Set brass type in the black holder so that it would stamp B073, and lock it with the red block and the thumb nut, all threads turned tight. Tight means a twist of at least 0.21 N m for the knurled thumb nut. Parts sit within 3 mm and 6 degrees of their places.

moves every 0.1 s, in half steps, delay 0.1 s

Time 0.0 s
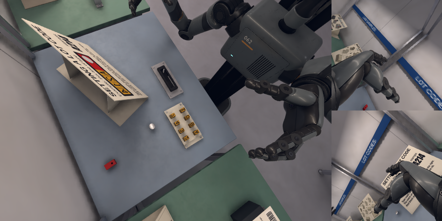C572 R500595371518493402402500482096t517487622i529606624m506607625r482607621e553680428 L547557268400499500500508600096t517513622i529394624m506393625r482393621e663592249

hold
Lm500502500
Lm500519499r501511502
Lm500544486r504542495
Li500501500m500556464r505564468
Lm500544457r504554450
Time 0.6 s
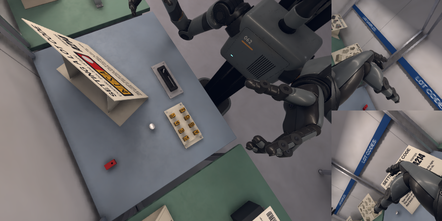C572 R500595371518493402402500482096t517487622i529606624m506607625r482607621e553680428 L547557268400499500500508600081t517513622i529394624m506435612r486434616e662592249

Lm500521467r501527455
hold
Lm500502493r500501492
Li500501501m500500495r500499494
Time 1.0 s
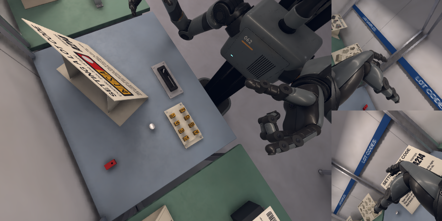C572 R500595371518493402402500482096t517487622i529606624m506607625r482607621e553680428 L547557268400499500500508600071t517513622i529395624m506456578r487461571e663592249

R499506502503500499500 L504506500499502497500t500494502i499511502r500499496
R498516504509498500500 L514516498500504491500t500489502i498517502
R496534509517496501500 L529530496500506482500t500488502i499514501
R492552512525494503500 L542544496499510473500t500489500i499510499
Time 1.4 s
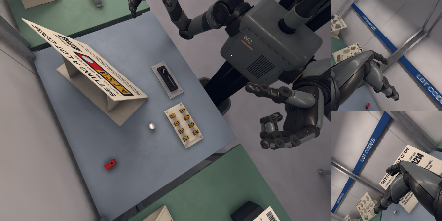C572 R499599371519500402402501481096t517487622i529606623m506607625r482607621e554680430 L549561268400506502503508600054t517503624i527410626m506456575r487460567e668592250

R490562515530494503500 L551554495499514469500t500490499i499509499
R490566515534492503500 L554556494498514466500t500491500i499510500
R490568515535492501500 L551558495499514464500t500489500i499512500
R489570515535492501500 L549560495499516464500t500488500i499512500
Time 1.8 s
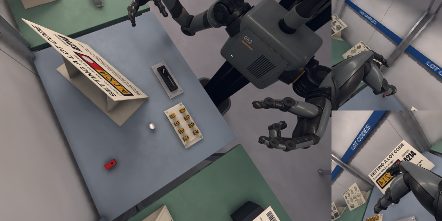C572 R497612374523520405403503477096t517487622i529606623m506607625r482607621e556679435 L559572267404527510513507599039t517493624i527420625m506456575r487460567e683592255

R489568515535494501500 L546562496498516466500i500505500
R490568515534494503500e509486524 L541564497497516465500t500492500i500505500
R490568515534492503500e508486521 L527568499496516467500t500492500
R488570512535492501500e506484525 L511576501496518467500t500498500i499507499r500500499
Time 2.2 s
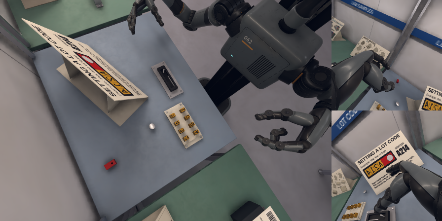C572 R495628378527543414404508474096t517487622i529606623m506607625r482607621e559676441 L569587267416550520525503597023t517482624i526429625m506456575r487460567e699588268

R488570512535494501500e505482527 L492586503493520468500t501485497i499519495m500500497r500500497
R488568512534494503500e506484525 L474592508492520470500t500498500i500499500m500500501r500500499
R491556509528494502500e504484520 L459592512491520473500m500500501r500500501
R495538506520496501500e503488512 L447592513489522477500
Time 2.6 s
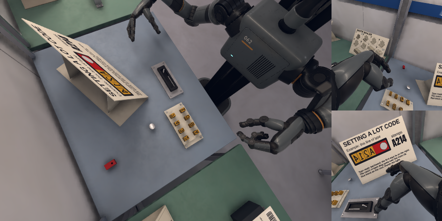C572 R493643381531563429405514471096t517487622i529606623m506607625r482607621e560672446 L567606269433568528539501592010t517473623i525438623m506456574r487460565e697590265

R497522505511498501500 L444592515491522478500r500500501
L443590517490520480500i500499500e414546448
R500500500502500501500 L443588517490518480500
L442588519488520479500
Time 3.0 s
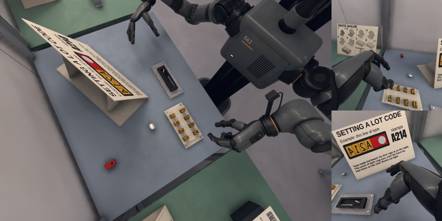C572 R492647382531568434405515471096t517487622i529606623m506607625r482607621e561671448 L555626272449580532554500584017t517477624i526430625m506456575r487460567e679601251

L443590517488520479500
L443592517490520480500
L448590517491518482500
L453590515491518482500
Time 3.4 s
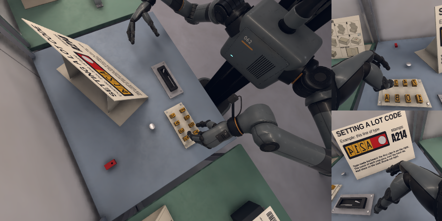C572 R492647382531569434405515471096t517487622i529606623m506607625r482607621e561671448 L544645276468589532566497575017t517477624i526430625m506456575r487460567e660611245

L469578510493512488500
L485558504
L497532501
L502512501
